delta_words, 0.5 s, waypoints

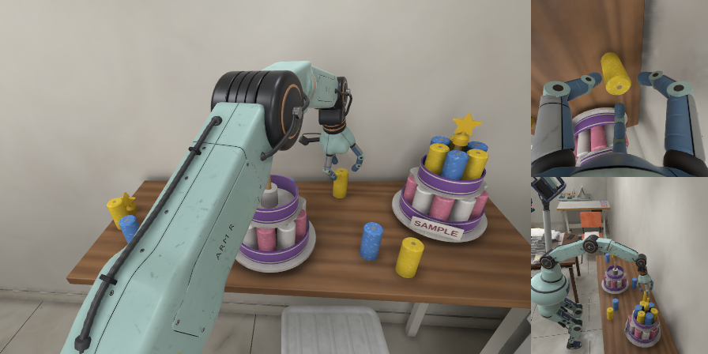R 194 455 720, 22 96 19, 67 -29 68, 59, tips 0 -37 147, 33 19 147, -32 19 147. Base. Camera 559, -4 55 84, 100 7 0

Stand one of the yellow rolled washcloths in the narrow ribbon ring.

R down 19 close 2t500501500i500500500m500499500 B500500500
